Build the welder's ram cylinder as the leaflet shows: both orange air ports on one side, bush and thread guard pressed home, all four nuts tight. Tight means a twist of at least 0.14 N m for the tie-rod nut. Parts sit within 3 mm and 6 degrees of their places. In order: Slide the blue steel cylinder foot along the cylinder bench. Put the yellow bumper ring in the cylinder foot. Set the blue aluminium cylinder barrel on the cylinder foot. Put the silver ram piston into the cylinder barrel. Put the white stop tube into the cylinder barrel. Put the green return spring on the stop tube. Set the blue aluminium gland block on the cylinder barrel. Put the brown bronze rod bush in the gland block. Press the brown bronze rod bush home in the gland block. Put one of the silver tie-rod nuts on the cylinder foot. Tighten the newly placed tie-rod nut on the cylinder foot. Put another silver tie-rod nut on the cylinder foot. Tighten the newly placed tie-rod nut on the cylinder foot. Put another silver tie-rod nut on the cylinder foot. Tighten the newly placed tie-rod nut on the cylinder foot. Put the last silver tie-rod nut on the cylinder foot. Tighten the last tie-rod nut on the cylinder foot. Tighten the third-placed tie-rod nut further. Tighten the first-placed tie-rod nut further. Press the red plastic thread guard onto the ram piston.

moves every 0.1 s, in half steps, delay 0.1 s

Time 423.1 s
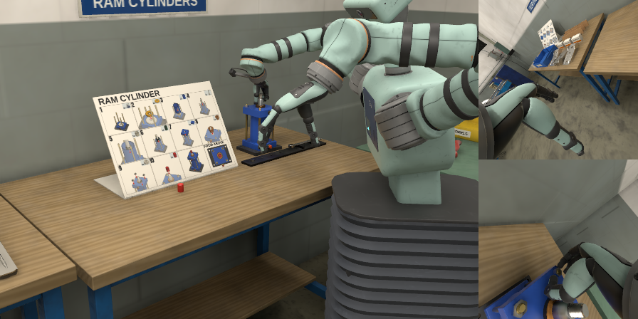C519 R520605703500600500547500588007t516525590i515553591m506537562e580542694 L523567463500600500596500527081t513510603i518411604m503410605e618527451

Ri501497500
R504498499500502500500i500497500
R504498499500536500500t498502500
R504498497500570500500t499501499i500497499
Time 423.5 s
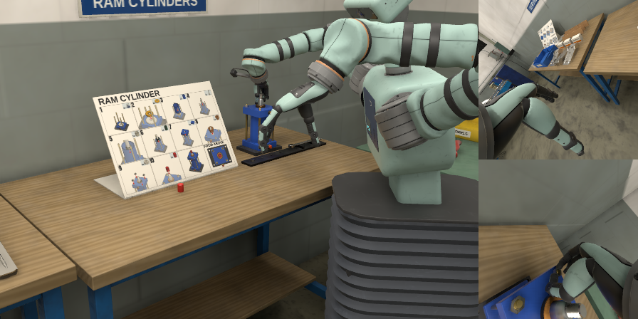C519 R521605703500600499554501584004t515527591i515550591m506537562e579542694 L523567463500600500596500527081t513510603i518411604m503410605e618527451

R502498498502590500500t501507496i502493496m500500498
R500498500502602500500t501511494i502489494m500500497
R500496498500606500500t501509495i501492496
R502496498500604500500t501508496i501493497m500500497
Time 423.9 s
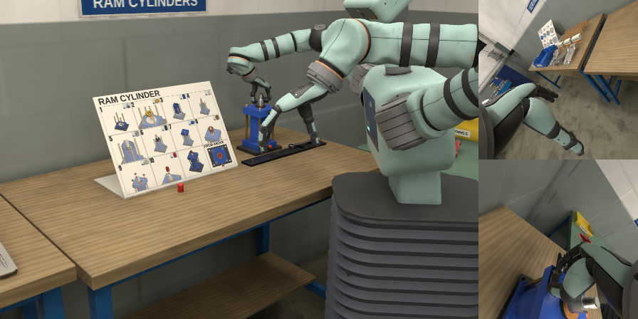C519 R520605703500600500597500525002t514528590i515549590m506537560e568544691 L523567463500600500596500527081t513510603i518411604m503410605e618527451

R502496500500604500500t501507497m500500497
R500496500500604500500i501494498
R502496498500604502500t502506498m500500497
R502496500500604502500t502505498i501495498
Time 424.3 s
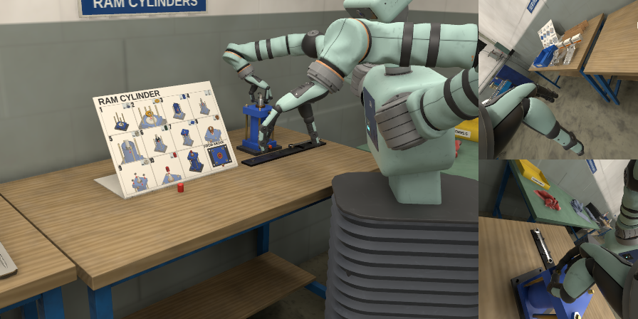C519 R520605703500600500585500447002t515528590i515549591m506537556e566550692 L523567463500600500596500527081t513510603i518411604m503410605e618527451

R502498500500596500500t502504498i501496498m500500498
R502496500500582500500t501503499i501497499m500500498
R502496500500548500500i500498499m500501498
R502496500500516502500t500502499m500501499
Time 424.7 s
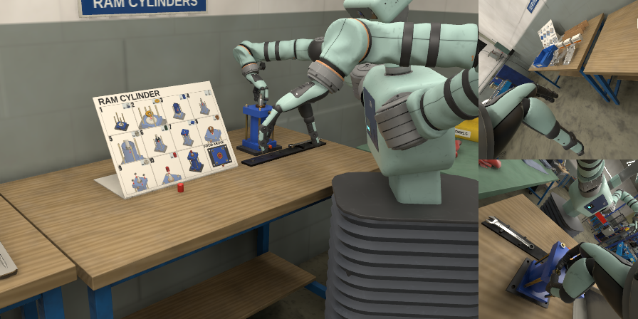C519 R520605703501600500542500409003t516527590i516549592m506537554e573555695 L523567463500600500596500527081t513510603i518411604m503410605e618527451

Ri500498499m500500501
Ri500498499m500500502
Rt500502499i500499499
Rt500501500i500499500m500500499
R504498499500492500500t500499500i500501500
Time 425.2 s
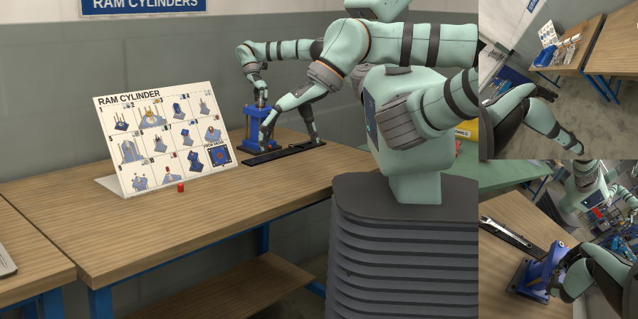C519 R520605703500600500541500409004t515527590i515550592m506537555e573555696 L523567463500600500596500527081t513510603i518411604m503410605e618527451

R504498499500464500500i500501500
R502498498500432500500t500498500i500502500
R502498498500412500500t500497500i499503500
R502498498502402500500t500495500i499506500m500500501
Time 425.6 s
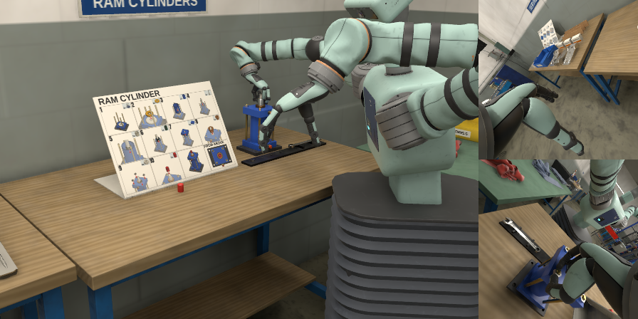C519 R520605703500600500576500435007t515525590i515552591m506537554e568552693 L523567463500600500596500527081t513510603i518411604m503410605e618527451

R504496497502396500500t499497500i499506500m500499505
R504496499500396500500i499506500m500500505
R504498501500396500500m499500505
R504498499502396500500i500500501m499500504
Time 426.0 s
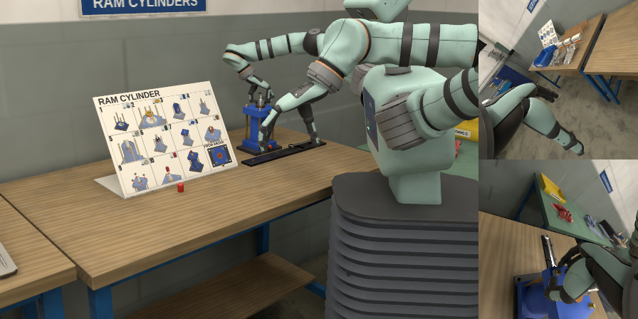C519 R520605703499600500600501509013t514522590i514558591m506537558e567545691 L523567463500600500596500527081t513510603i518411604m503410605e618527451

R502496500502398500500m500500504
R502496500500400500500i500498500
R502498500500408500500
R502496500500422500500
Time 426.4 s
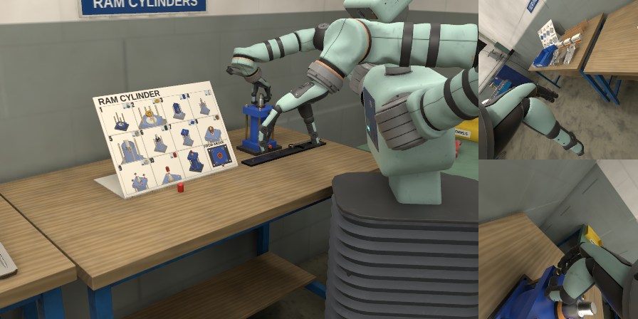C519 R520605703500600500565500576012t514522590i514557592m506537562e576542693 L523567463500600500596500527081t513510603i518411604m503410605e618527451

R502496500500454500500
hold
hold
R504498497500500500500t498501500
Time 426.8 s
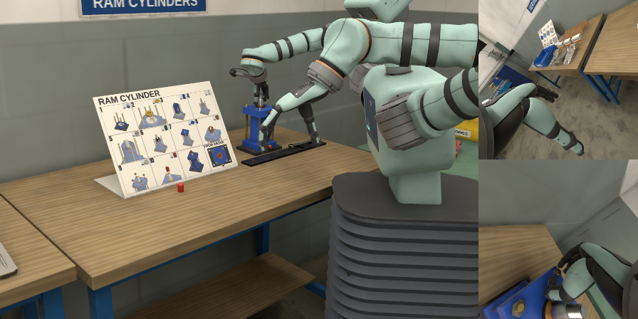C519 R520605703500600500548500588012t516522590i514557591m506537562e580542694 L523567463500600500596500527081t513510603i518411604m503410605e618527451

R504498497500500500500
Rt498502500i500497500
R504498499500500500500t499504500i501495500
R504498499500498500500
Rt499504500i501496500
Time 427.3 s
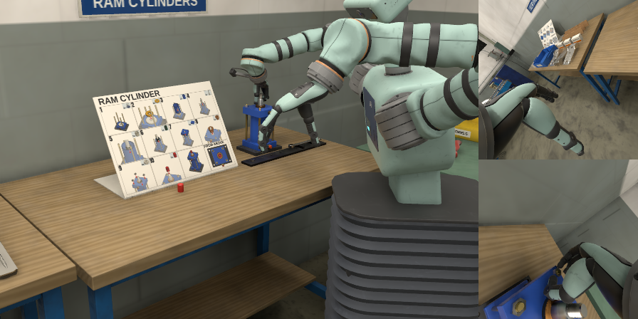C519 R520605703500600500548500588008t516524591i515553591m506537562e580542695 L523567463500600500596500527081t513510603i518411604m503410605e618527451

R504500499500506500500i500497500
R504498499500538500500t499502500
R502498498500572500500t499498500i499500500
R500498498502592500500t500505497i501494497m500500499
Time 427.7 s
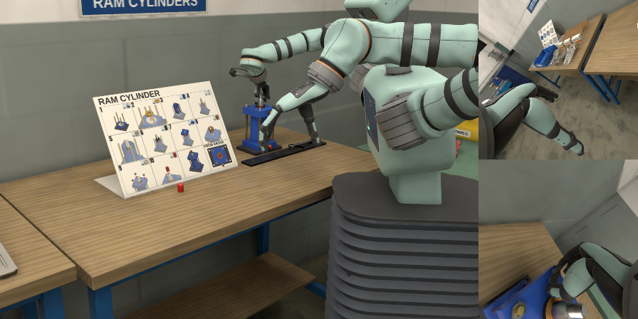C519 R521605703500600499564501577004t515527591i515550592m506537562e575543693 L523567463500600500596500527081t513510603i518411604m503410605e618527451

R500498498502602500500t501511494i502489494m500500497
R500498498500606500500t501512494i502488494
R502496500500606500500m500500497
R502496500500606500500t502509496m500500497
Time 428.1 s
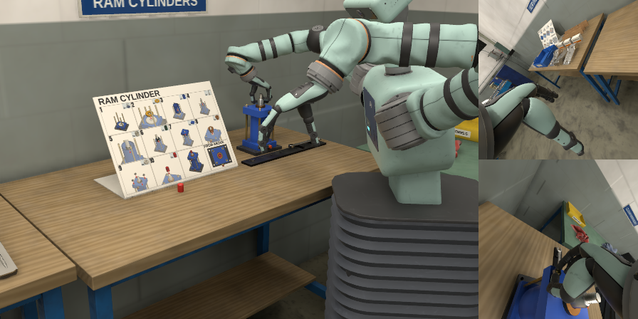C519 R520605703500600500600500509002t514528589i515549591m506537560e566546691 L523567463500600500596500527081t513510603i518411604m503410605e618527451

R500496500500606502500t502508497i502491496
R502496500500606502500t502507497i502493497m500500497
R502498500500604500500t501505497i501494497
R502498502500596500500t501504498i500496498m500500497
